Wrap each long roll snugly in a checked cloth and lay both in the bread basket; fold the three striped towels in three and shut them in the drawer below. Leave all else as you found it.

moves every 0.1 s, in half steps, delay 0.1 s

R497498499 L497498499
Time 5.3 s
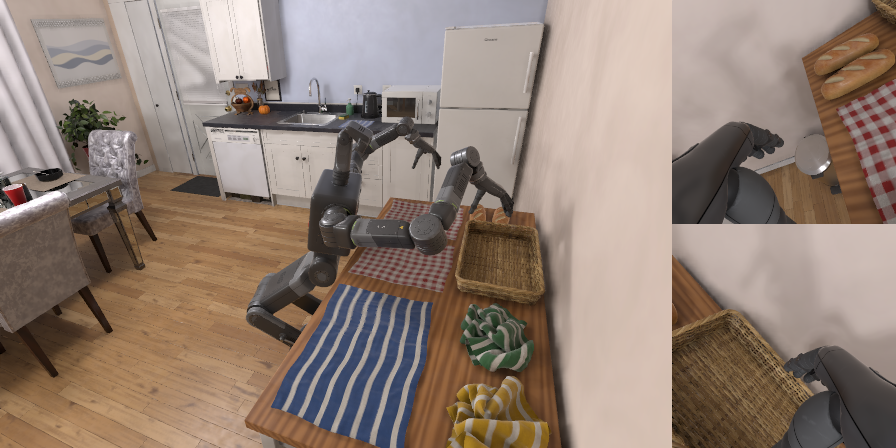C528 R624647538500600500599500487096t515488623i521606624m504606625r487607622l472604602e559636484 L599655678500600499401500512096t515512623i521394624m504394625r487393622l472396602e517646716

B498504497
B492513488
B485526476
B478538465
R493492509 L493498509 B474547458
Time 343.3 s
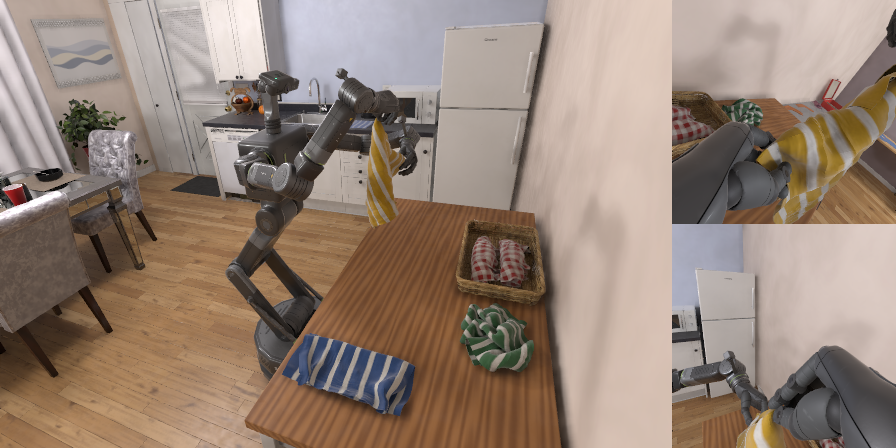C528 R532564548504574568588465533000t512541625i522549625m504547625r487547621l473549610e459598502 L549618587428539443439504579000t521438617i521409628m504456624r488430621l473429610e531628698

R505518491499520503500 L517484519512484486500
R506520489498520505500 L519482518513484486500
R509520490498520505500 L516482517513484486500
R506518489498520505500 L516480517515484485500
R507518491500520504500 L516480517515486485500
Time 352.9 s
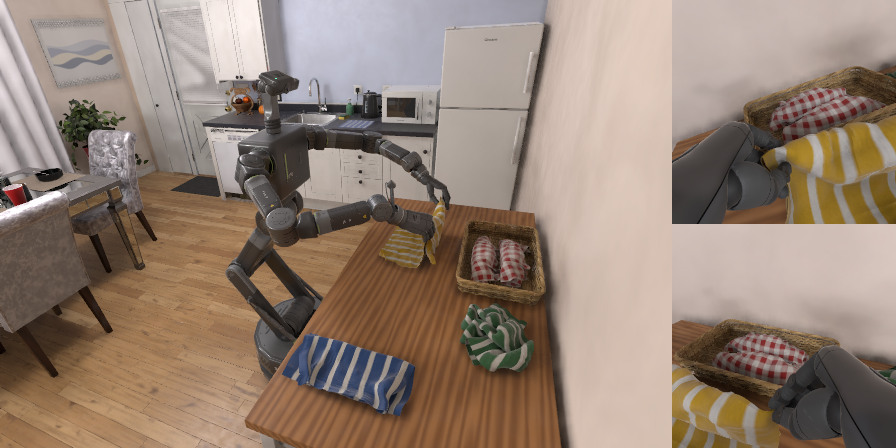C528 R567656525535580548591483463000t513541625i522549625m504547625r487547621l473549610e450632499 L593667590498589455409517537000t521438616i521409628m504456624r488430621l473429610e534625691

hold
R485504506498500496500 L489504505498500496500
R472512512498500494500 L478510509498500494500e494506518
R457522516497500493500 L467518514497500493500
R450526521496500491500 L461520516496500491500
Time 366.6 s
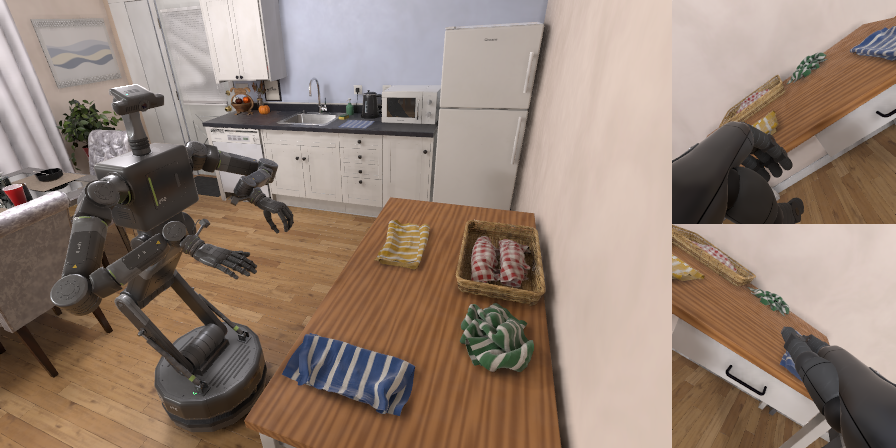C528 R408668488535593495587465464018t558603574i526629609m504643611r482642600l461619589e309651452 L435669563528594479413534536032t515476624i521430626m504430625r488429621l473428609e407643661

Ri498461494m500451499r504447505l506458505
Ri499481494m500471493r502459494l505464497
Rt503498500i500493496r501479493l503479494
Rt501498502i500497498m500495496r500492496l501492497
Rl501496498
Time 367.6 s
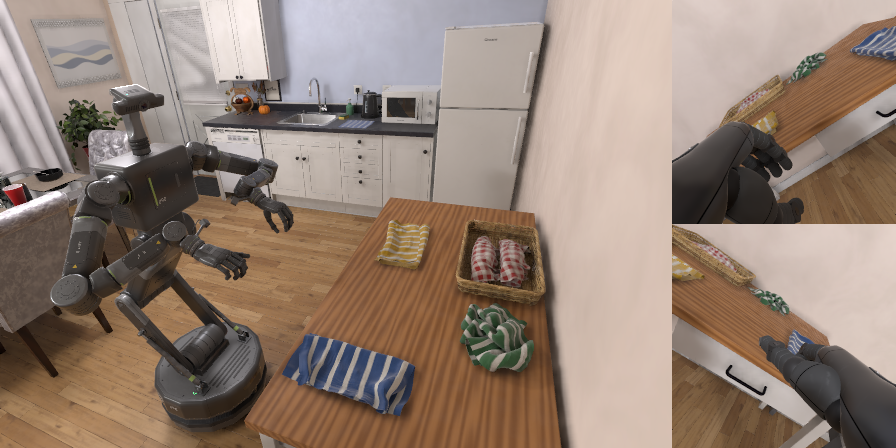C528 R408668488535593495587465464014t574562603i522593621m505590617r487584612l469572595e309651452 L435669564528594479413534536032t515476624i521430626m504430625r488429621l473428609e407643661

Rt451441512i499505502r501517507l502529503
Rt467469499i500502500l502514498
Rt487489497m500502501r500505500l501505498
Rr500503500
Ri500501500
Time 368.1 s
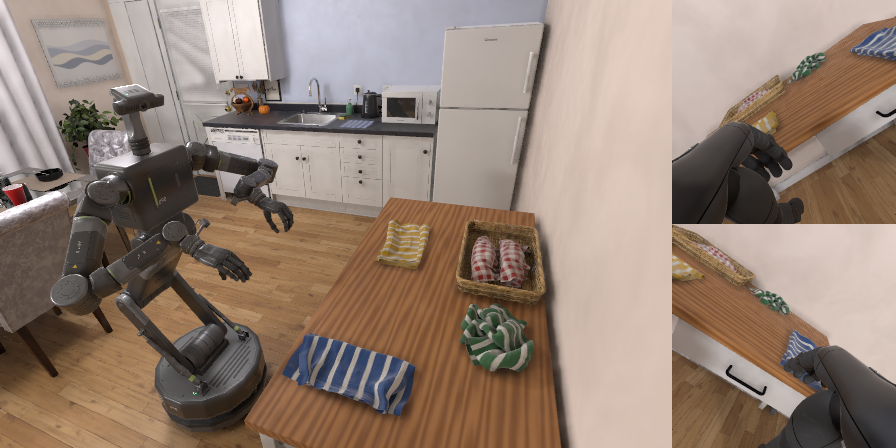C528 R408668488535593495587465464096t517488623i521605624m504606625r488605622l472603603e309651452 L435669563528594479413534536032t515476624i521430626m504430625r488429621l473428609e407643661

R511504500499500498500t499507501i500491501m500493500r500494500l500497502
R531516496497500497500t499512501i500485501m500488500r500488500l500492504
R553530492496500495500t499512501i500489501m500488500r500489500l500491504
R573542488493502494500t500512500i500490500m500488500r500489500l501492504
R581552487492502492500t500512500i500489500m500488500r500488500l501494503
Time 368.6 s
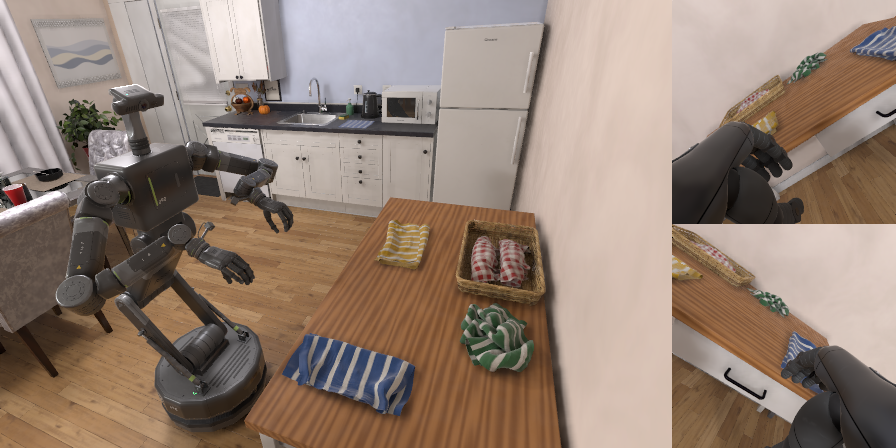C528 R415672487537593493586463465078t515500624i521592626m504594625r488595622l472596606e314655455 L435669564528594479413534536032t515476624i521430626m504430625r488429621l473428609e407643661

R583556486492502492500t500512500i500490500m500488500r500489500l500490502
R578560484492502492500t500512500i500489500m500488500r500488500l500486502e540526533
R574562484492502491500t500511500i500488500m500488500r500488500l500489500e538524534
R572564485492502491500t500510500i500488500m500488500r500488500l500489500
R570568485494502492500t500509500i500494500m500495500r500490500l500490500
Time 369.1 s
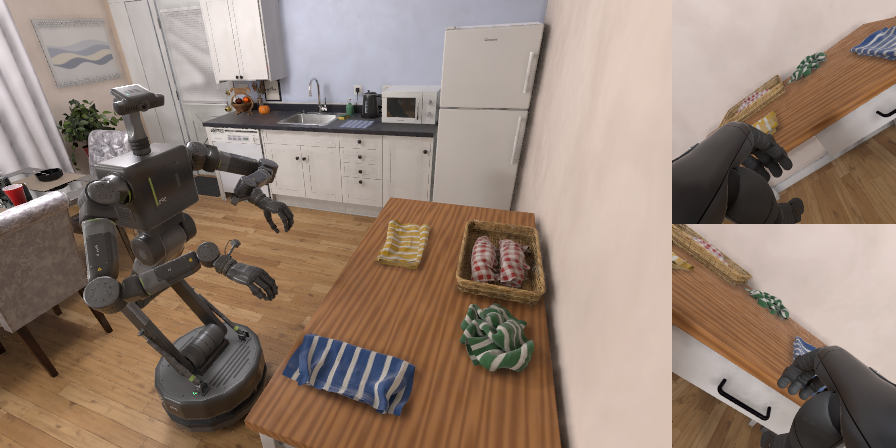C528 R435687483542590487583456466042t515518624i521574626m504575625r488576622l473579609e324662464 L435669564528594479413534536032t515476624i521430626m504430625r488429621l473428610e407643661

R563570484495502493500t500504500i500495500m500495500l500495500
R555568485496502495500t500503500m500496500l500496500
R543558488494502496500i500497499m500499499
R535546490t501511497i500494498m500497499
R521532493497500497500t500502500i500499500m500499500
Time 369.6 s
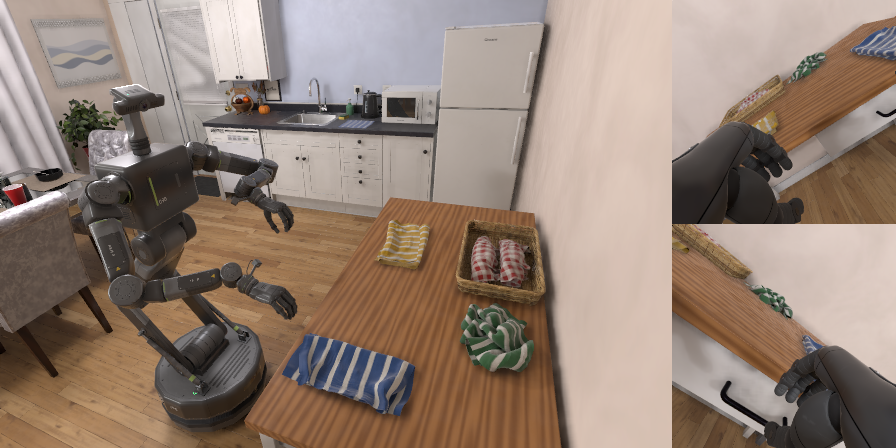C528 R450704480546587482581451467028t515525624i521567625m504568625r488568622l472570609e333667474 L435669564528594479413534536032t515476624i521430626m504430625r488429621l473428609e407643661

Rt500507499i500497500m500497500
R500502500t499496501i500503501m500500501
hold
Rm500501500
hold
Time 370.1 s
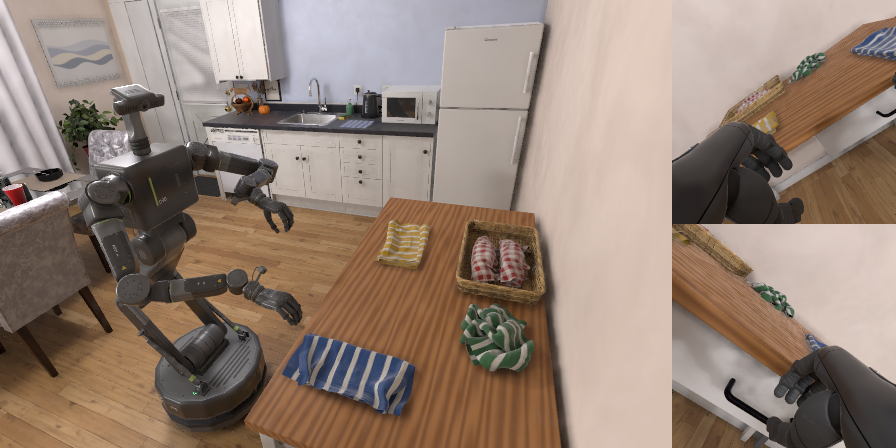C528 R452707479546587481580450468024t515527624i521566625m504567626r488568622l472570609e334668476 L435669564528594479413534536032t515476624i521430626m504430625r488429621l473428609e407643661

hold
R497496499
hold
R497496499
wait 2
R507500497
R515504494
R522512491
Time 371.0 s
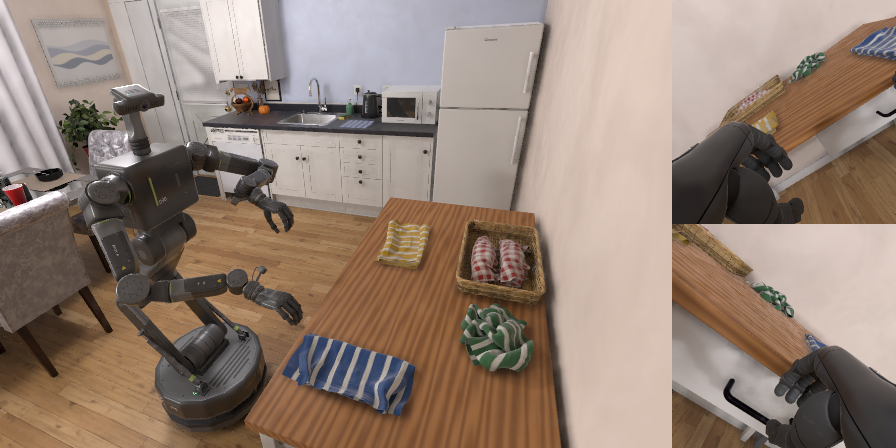C528 R453707478546587481580450468025t515526624i521567625m504567625r488568622l472570609e335668476 L435669564528594479413534536032t515476624i521430626m504430625r488429621l473428610e407643661

R525516487e527492512
R524520490e528492514
R520522491
R515526494
R510528493
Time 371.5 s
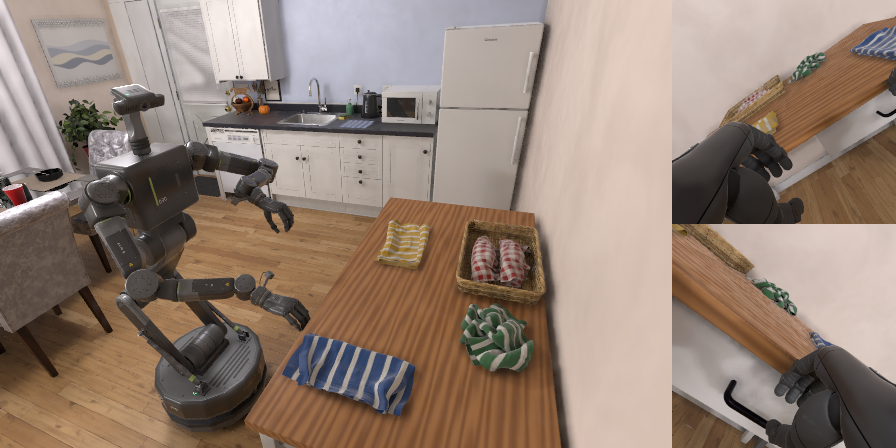C528 R459712476546587481580450468026t515526624i521567625m504567625r488568622l472570609e341667480 L435669564528594479413534536032t515476624i521430626m504430625r488429621l473428609e407643661

R507532495
R505536496m500503501
R505534496m500504501
R503534497m500504501
R503528497m500505501
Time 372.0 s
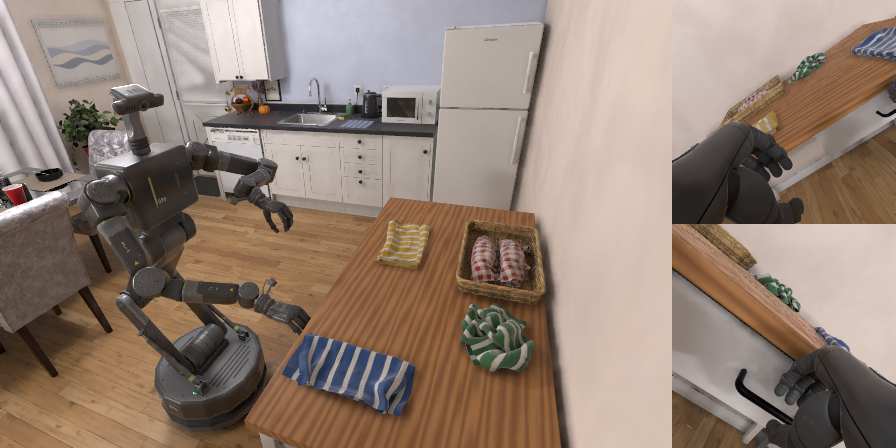C528 R460720476548586481580449468025t515526624i521567625m504565625r488568622l472570609e343669486 L435669564528594479413534536032t515476624i521430626m504430625r488429621l473428610e407643661

R503524497
R500510500m500500501
Rm500498500
hold
Rm500499499
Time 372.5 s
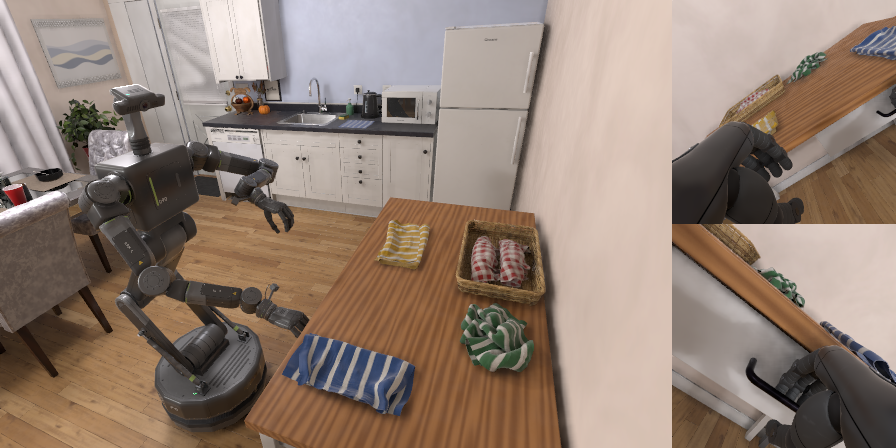C528 R461724475547586481580450468026t515526624i521567625m504568626r488568622l472570609e344669488 L435669564528594479413534536032t515476624i521430626m504430625r488429621l473428609e407643661

hold
Rt500504500i500494500m500494500r500494500l500495500
R500498500m500495500
Rt500504500i500494500m500495500r500499500l500494500
Rt500504500i500500499m500501499r500501499l500494500
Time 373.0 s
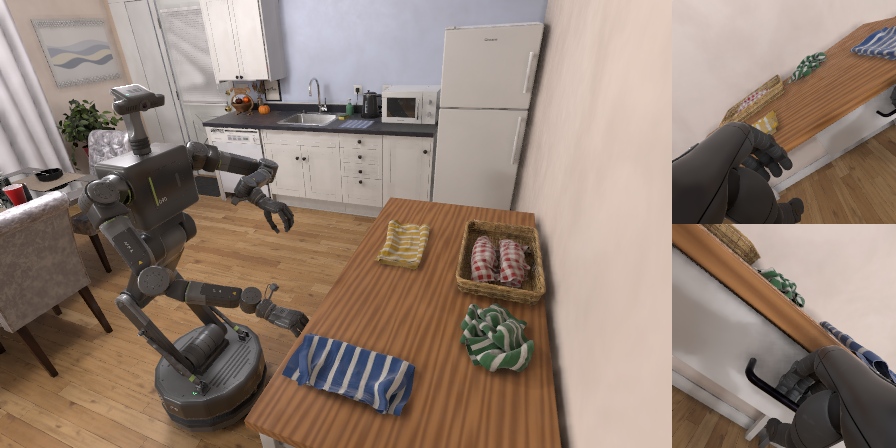C528 R461724475547586481580450468019t515529624i521564626m504564626r488565622l472566610e344669488 L436669564528594479413534536032t515476624i521430626m504430625r488429621l473428609e407643661

Rl500494500
Rt500504500l500494500
Rt500504500l501499500
Rt500504500i500501500
Rt500504500l501500499
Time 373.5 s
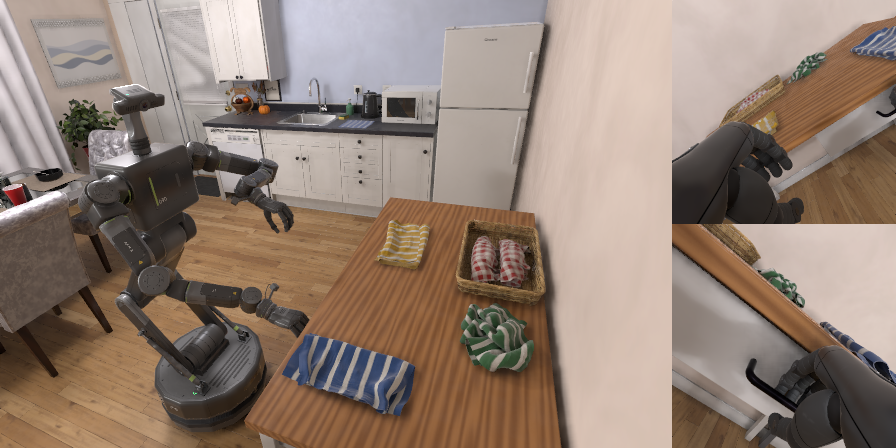C528 R461724475546587481580450468015t515535624i521565625m504566625r488567622l472561610e344669488 L435669564528594479413534536032t515476624i521430626m504430625r488429621l473428610e407643661

Rt500504500
Rt500504500
R497498499t500503500
Rt500504500
Rt500501500l500501500
